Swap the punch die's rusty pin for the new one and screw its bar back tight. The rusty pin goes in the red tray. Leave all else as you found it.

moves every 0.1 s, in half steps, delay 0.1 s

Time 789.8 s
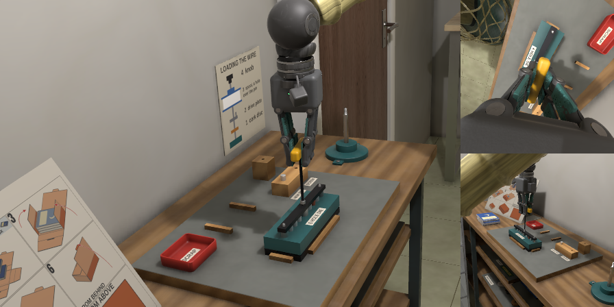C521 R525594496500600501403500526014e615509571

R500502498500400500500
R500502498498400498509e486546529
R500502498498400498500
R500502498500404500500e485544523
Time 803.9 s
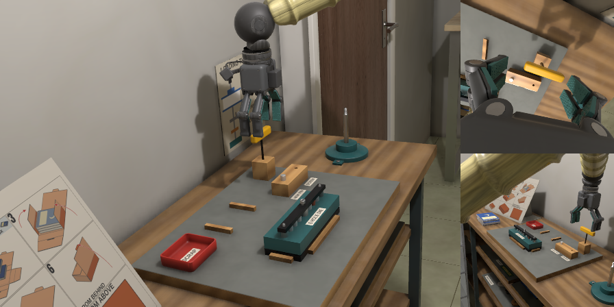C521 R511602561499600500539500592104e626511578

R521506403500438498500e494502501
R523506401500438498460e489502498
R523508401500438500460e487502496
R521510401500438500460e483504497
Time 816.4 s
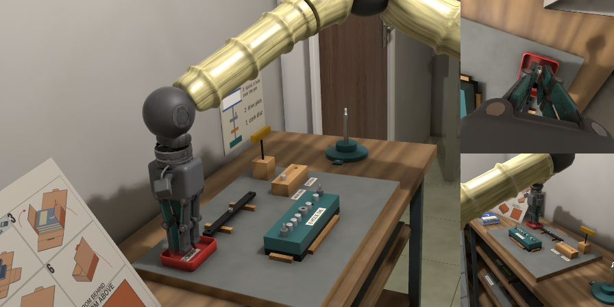C521 R470624480499600497413500549011e566529546

hold
hold
R500496498
R500476500
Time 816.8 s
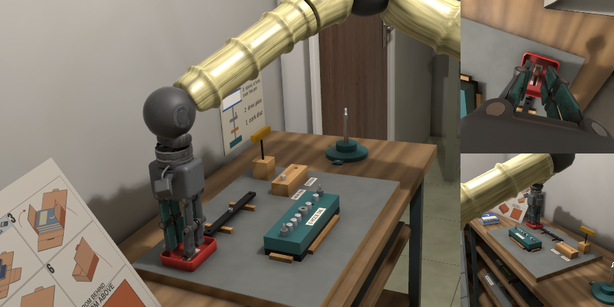C521 R471624480499600497413500549026e567529546

R503456504
R515446516496500503500
R528450534493500505500e548484547
R546470561489500506500e567498578
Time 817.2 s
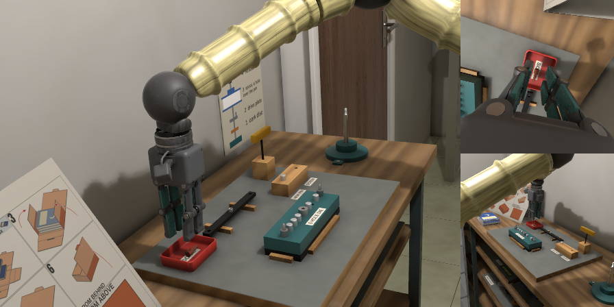C521 R472616481498600496413500549026e570525547

R559488578485500506500e583508598
R566496583483500509500e593514603
R568496582483500509500e599522600
R566496583483500509500e602528593
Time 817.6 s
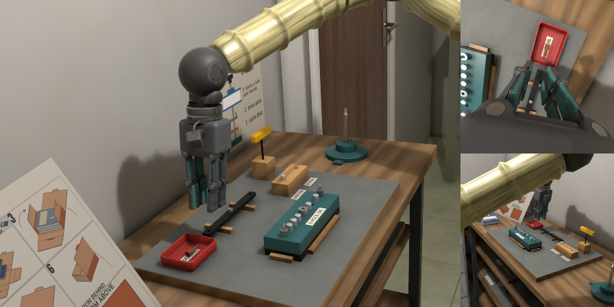C521 R483612496492599486413500549026e588526566

R566498583483500507500e603534587
R566498583485500506500e606540580
R566496583485500508500e611544575
R566496583483500509500e612548569
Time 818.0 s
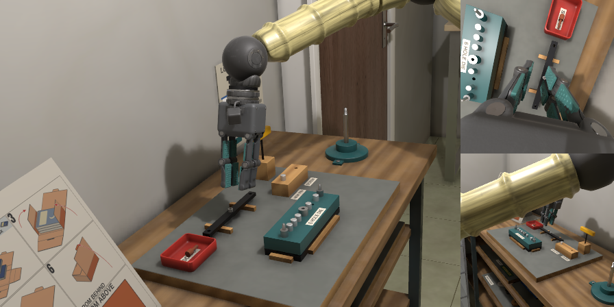C521 R498611514485595474413500549026e611533586

R566496583483500507500e611552561
R561498579485500506500e607552550
R556500572487500506500e597550539
R540508550490500504500
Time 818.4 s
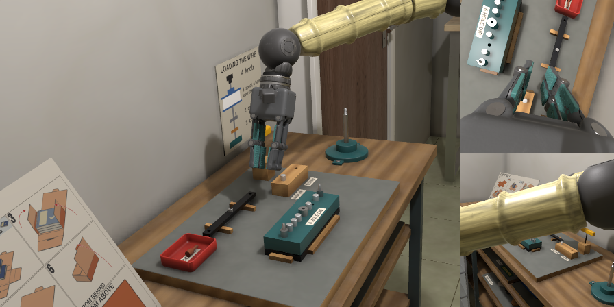C521 R512610532479590463413500549026e635544599

R523516527494500503500
R508514509
hold
hold
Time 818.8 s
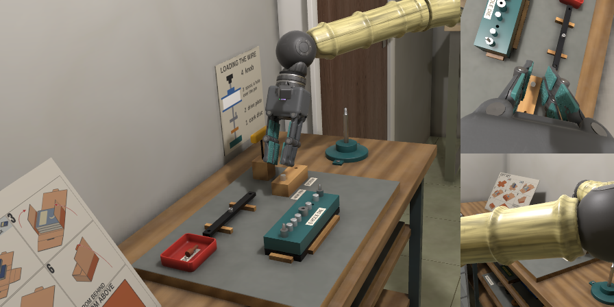C521 R518613540476588458413500549026e646551603

hold
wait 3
R498498498
hold
hold
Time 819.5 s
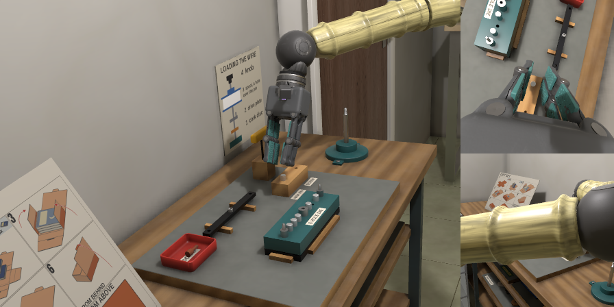C521 R518613540476588458413500549026e646550603

hold
R500518498
R500534498
R500538500
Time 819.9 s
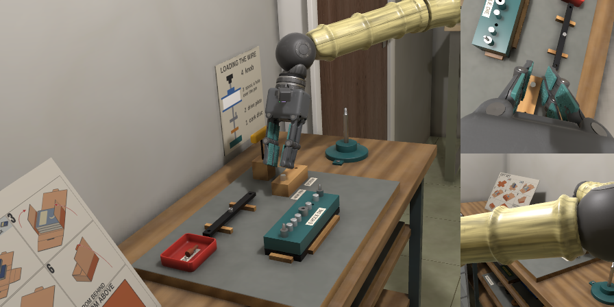C521 R518615540476588458413500549026e645551603

R500528500
R502516498
hold
hold
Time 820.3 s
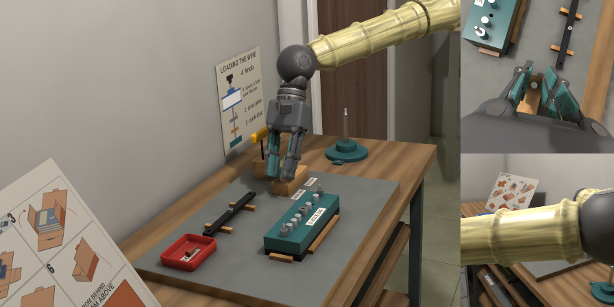C521 R518620540476588458413500549026e645552603

R500500500500500500474
hold
hold
hold
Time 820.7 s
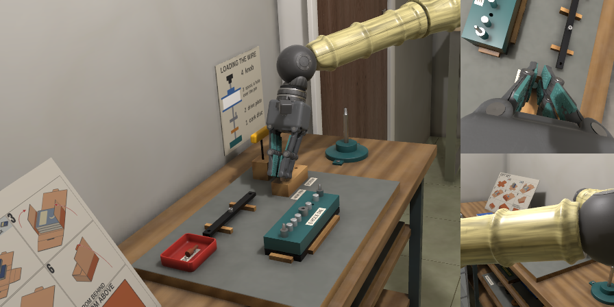C521 R518620540476588458413500549011e645552603

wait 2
R500480498
R500462498
R500456498e502490498
R500462498
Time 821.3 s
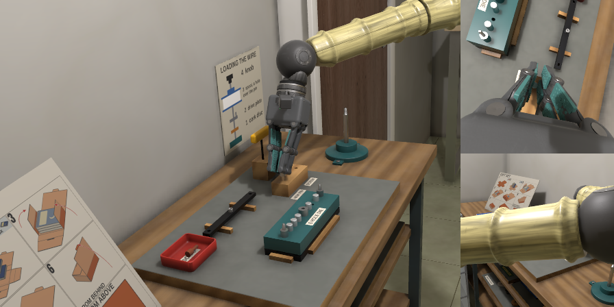C521 R518616540476588458413500549011e645551603

R500476500
hold
hold
hold
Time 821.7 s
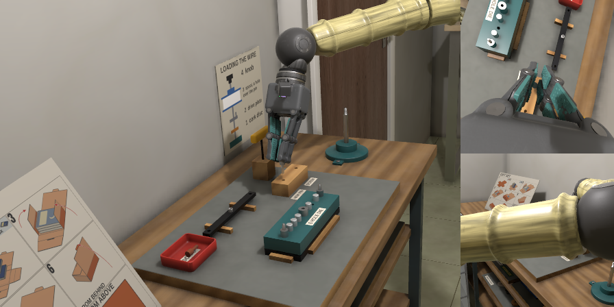C521 R518611540476588458413500549011e646550603

hold
R505490479
R511478458
R519472432
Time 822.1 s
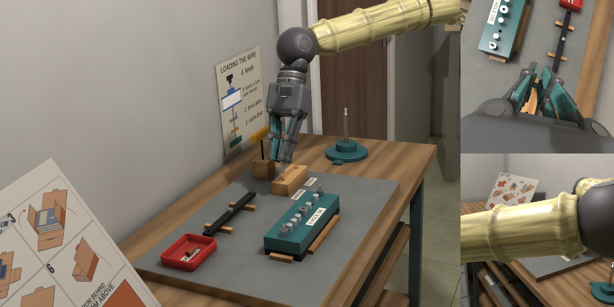C521 R519610537476588458413500549011e646549602

R527474415
R529484404e488478490
R531492400
R529500404
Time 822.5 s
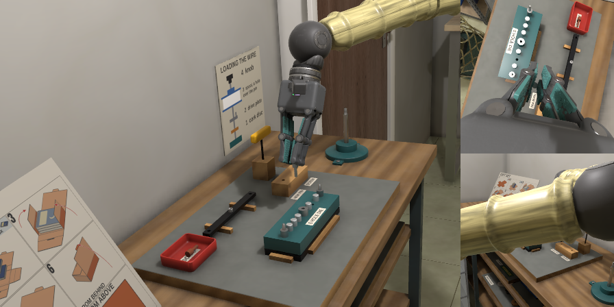C521 R525606518476588459413499549011e644543600

R527502415
R517516445
R506530477
R501524496
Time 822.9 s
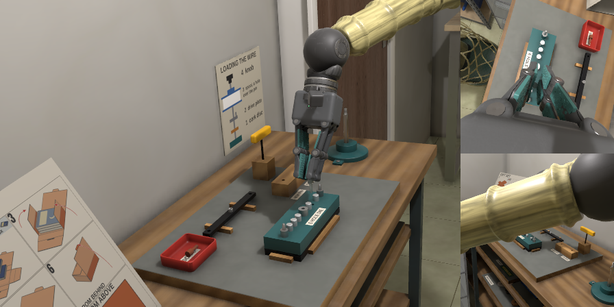C521 R530608503476588459413499549011e640538597

hold
hold
hold
R498506500502500500500e494506501
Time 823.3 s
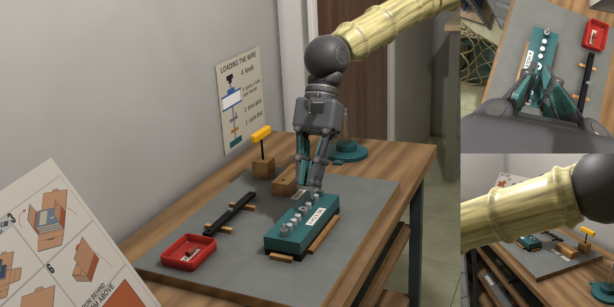C521 R530610503476588458413500549011e639539597

R500514498
R500514498502500500500
R500510498
R500510500
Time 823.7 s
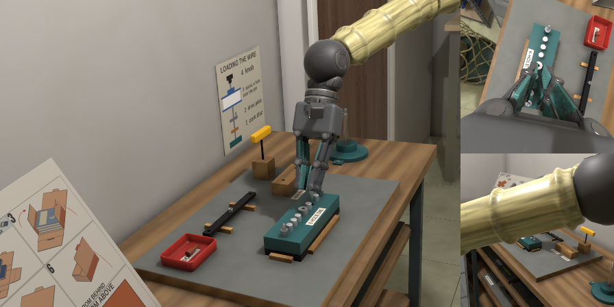C521 R530612503476588459413499549011e638539598

R500510500
R500506500
hold
hold
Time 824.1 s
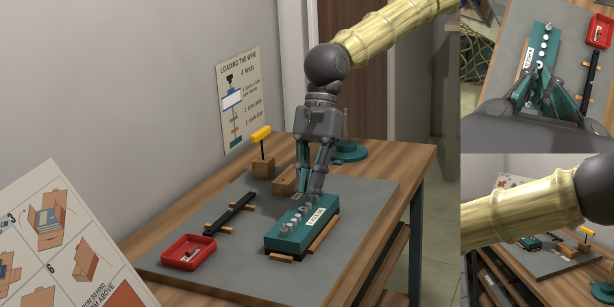C521 R530614503476588459413499549011e638540598

R500508498
R500518498
R500522500
R500518500
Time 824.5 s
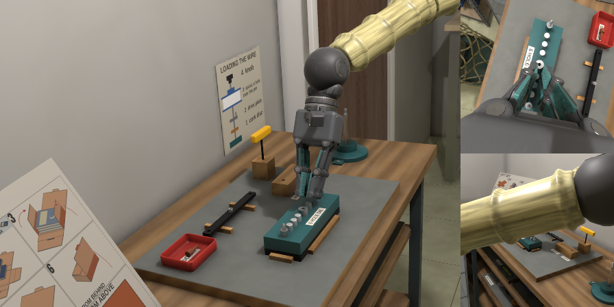C521 R530616503477588459413499549011e637540598

R500510500
hold
R500500498
hold
R500500498500500500515
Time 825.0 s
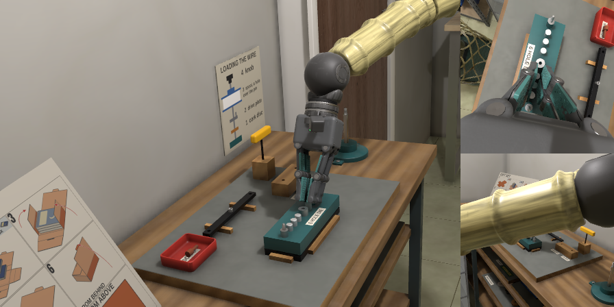C521 R530618503476588459413499549011e637541598

hold
hold
hold
R500496500
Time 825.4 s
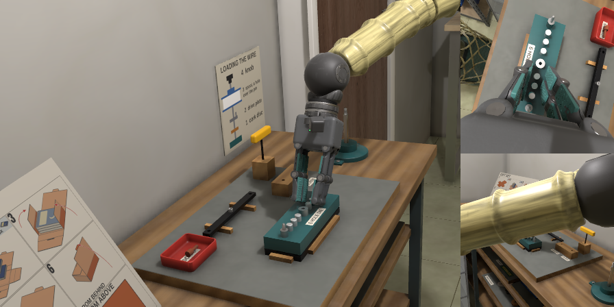C521 R530618503476588459413499549026e636541598

R500476500
R496454501502498500510e503488495
R475454506509498494500e479474485
R448470514517500489500e447460470
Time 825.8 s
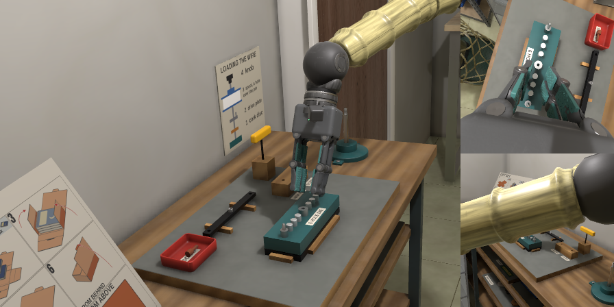C521 R529612504477589460413499549033e637539597

R420490521524500486500e413454453
R403506528530500483500e391454440
R398516531532502483500e381458430
R398520531534502482500e383466426
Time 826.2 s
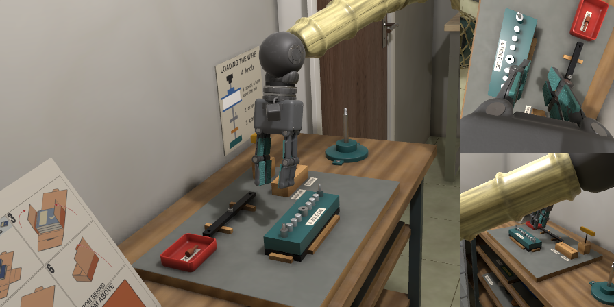C521 R511611509488597477413500548036e620531588

R405522529532500483500
R417524525530500485500
R446532517519500493500
R475536508508500499500
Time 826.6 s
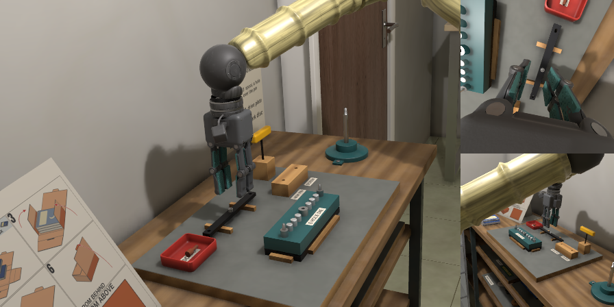C521 R492616515500600498413501549036e596525572

R495524507
hold
hold
R500500498
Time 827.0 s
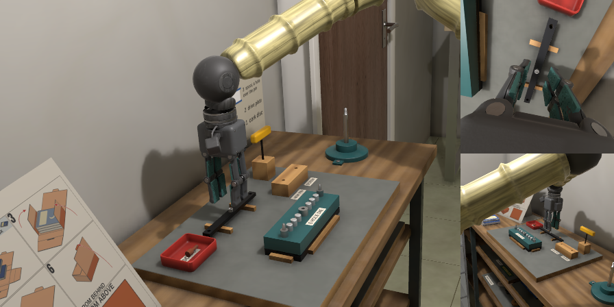C521 R490620516500600500413500549036e592526570

hold
hold
R500500500
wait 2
R502520500e497514507
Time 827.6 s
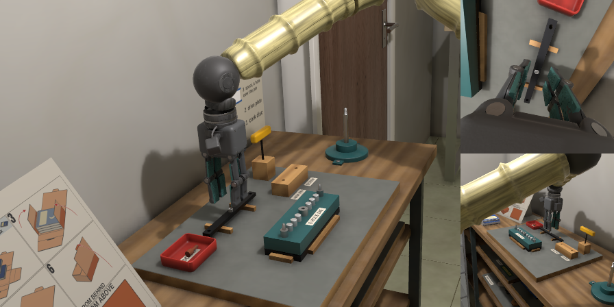C521 R490620516500600500413500549036e592526570

R502536500e491520508
R500538502e490518504
R500528500e492512501
R502516498
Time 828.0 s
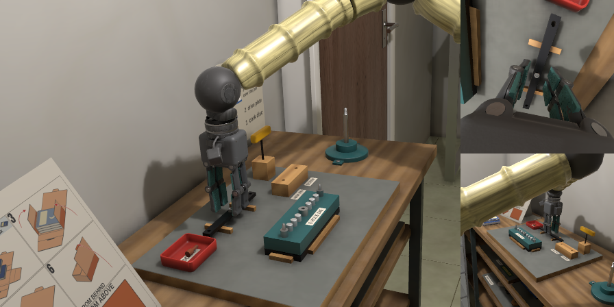C521 R490626516500600500413500549036e591529571

hold
hold
R500500500500500500464
hold
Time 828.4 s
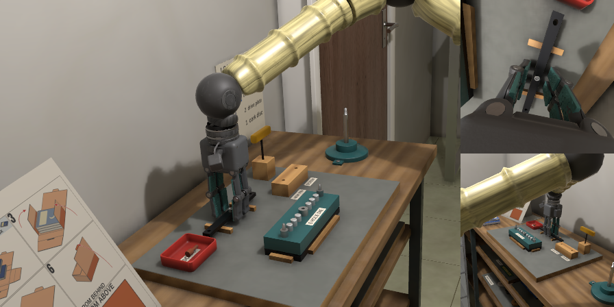C521 R491628516500600500413500549036e590530571

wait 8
R500498498
hold
hold
hold
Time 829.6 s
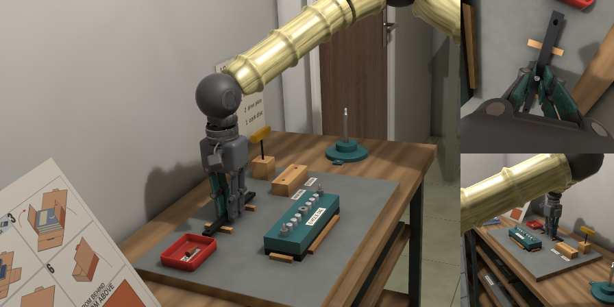C521 R490628516500600500413500549016e590530571

R502474498
R502448498
R511430492e522472498
R526426486e528468500
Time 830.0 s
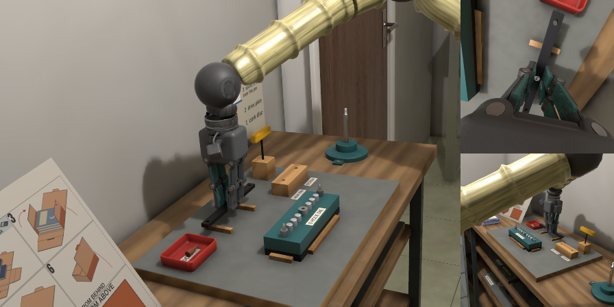C521 R491621516500600500413500549016e592527571

R548444472e537466502
R568466459e539468504
R585486450e542470507
R593494447e542472507
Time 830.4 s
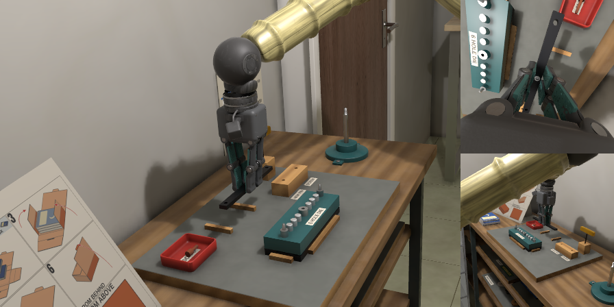C521 R503611509499600500413499549016e599520571

R595498446e539476506
R587500450e535478503
R565508461e520486501
R539514476e506496501
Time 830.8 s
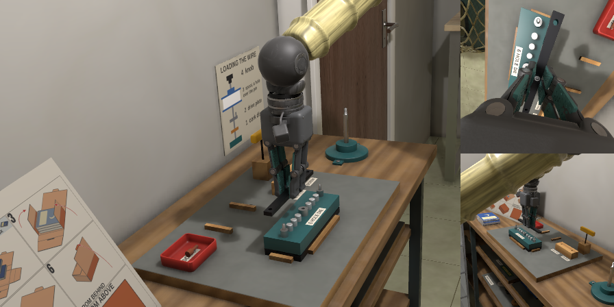C521 R522611498499600500413499549016e608515572

R517510489
hold
hold
hold
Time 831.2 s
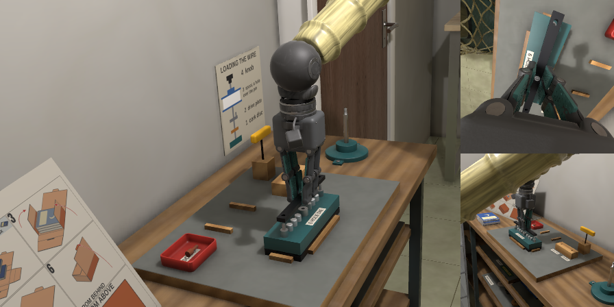C521 R526612496500600500413500549016e609514572

hold
R500508498
R500516498
R500516500500498500500
R500510500
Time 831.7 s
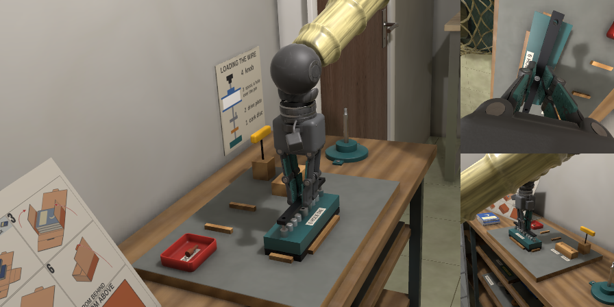C521 R525614496500600500413500549016e608514572

R500506500
R500504498
hold
hold
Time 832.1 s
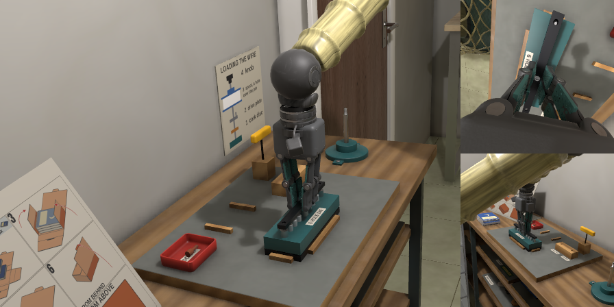C521 R525616496500600500412500548016e608515573

R500502498
R500506498
R500508498
R500508500
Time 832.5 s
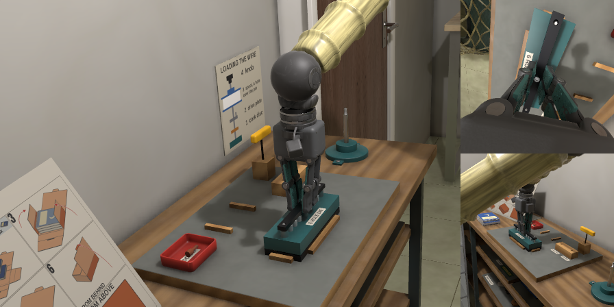C521 R525617496500600500412500548016e608515573

hold
hold
R502502500500500500520
hold
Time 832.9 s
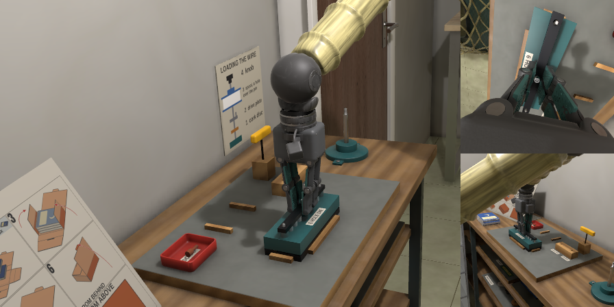C521 R525618496500600500412500548016e607515572

hold
hold
R500500498
hold
R500488500
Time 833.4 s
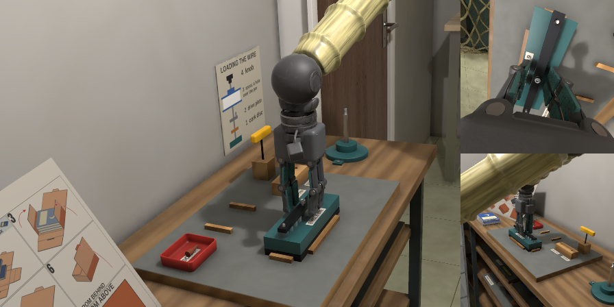C521 R526618496500600500412500548036e607515572

R500466500e512494502
R499444504500502500540e523488502
R496430513500504500540e531482501
R491434534500518500540e537482504
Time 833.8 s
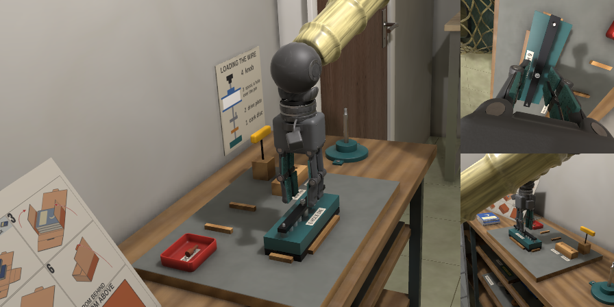C521 R525611496500600500413500549037e610514572

R486454565500544500540e542486509
R482474588500562498529e541490514
R479482599500566498500e538492512
R478486601500566500500e534494511
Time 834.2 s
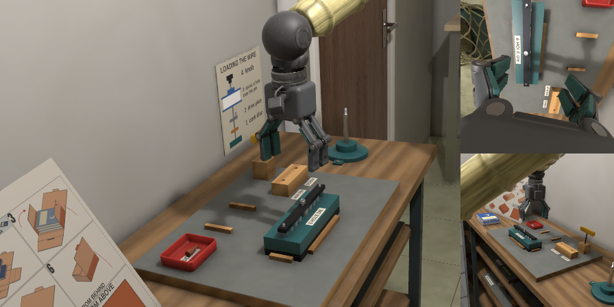C521 R523601509500600500430500572103e619511574

R478488601500566500500e530496507
R476490601502566500500e523496506
R476492601502566500500e517496503
R476492601502566500500e514494502
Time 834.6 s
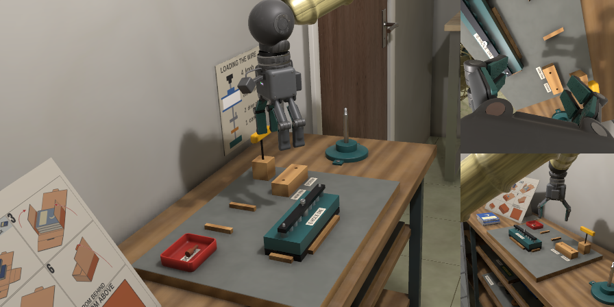C521 R518598531501600499473501596104e625510577

R478494603502566502500e510496500
R478498601502564502500e504498499
R479498597502562500500e498500498
R482502576502550500500
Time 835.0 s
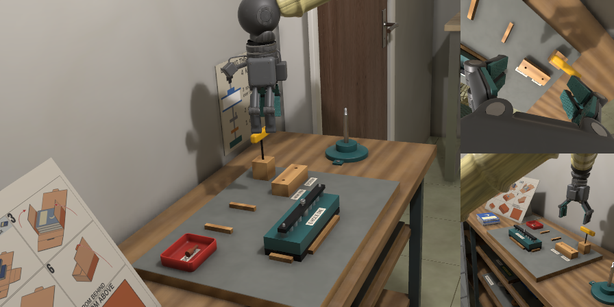C521 R513597554500600499523501597104e628510577

R488510549502532500500
R494512523502516500500
R497506507
R500502500
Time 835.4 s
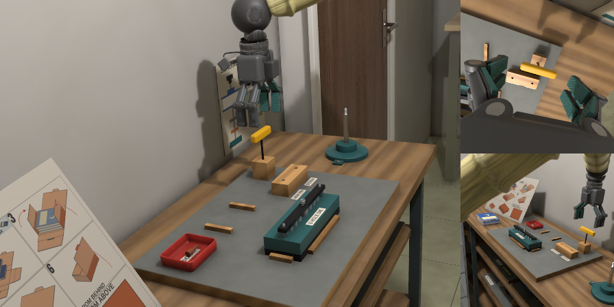C521 R510599566500600499549500587104e626510577

hold
hold
R500514500
R500530500500502500500
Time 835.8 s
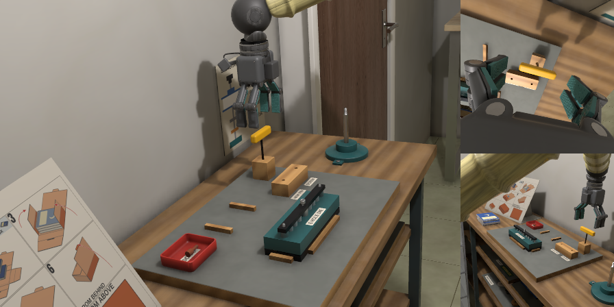C521 R510599566500600500549500587104e626510577

R500540502e493514509
R500538502e493516509
R500532500e493512507
R500526500e495510505
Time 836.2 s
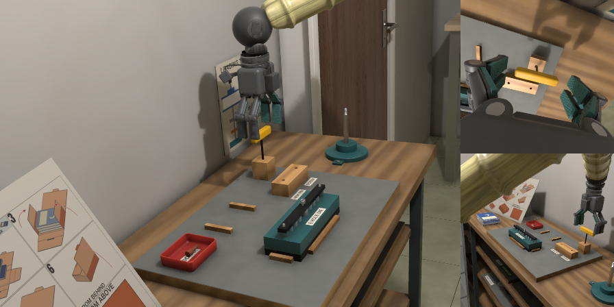C521 R510606567500600500550500587104e625513578

R500514500
R500504498
R500498498
R500498498500500500460
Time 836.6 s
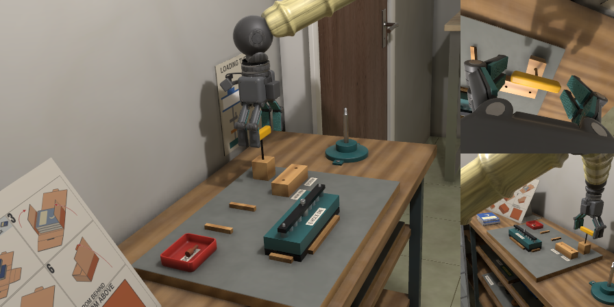C521 R510610567500600500550500587104e624514579

R500500500500500500460
R500500500500500500460
R500500498500500500460
R500500498500500500490
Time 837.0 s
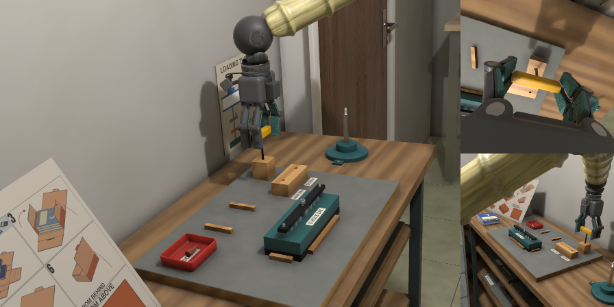C521 R510610567500600500550500587079e624514579

R500500500500500500490
R500500500500500500490
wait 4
R500476498
R500452498
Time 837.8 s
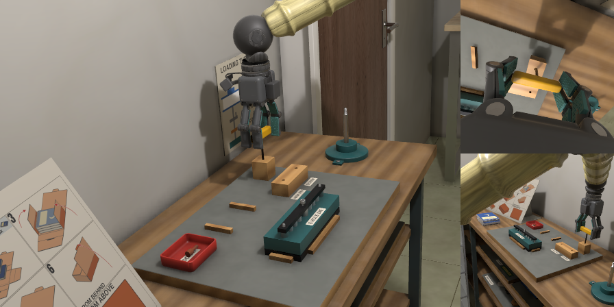C521 R510610567500600500550500587079e624514579

R500432498e515480492
R500428498e515482492
R500436500e513482490
R500450500e509486492
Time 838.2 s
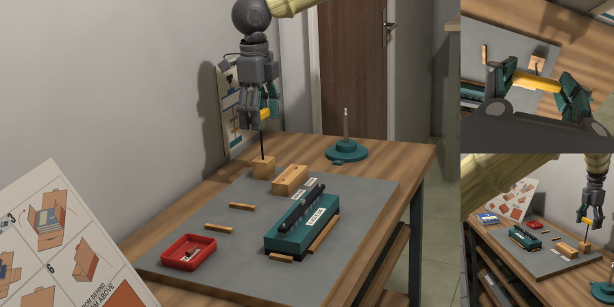C521 R510597567500600500550500587079e627510577

R500470498
hold
hold
hold
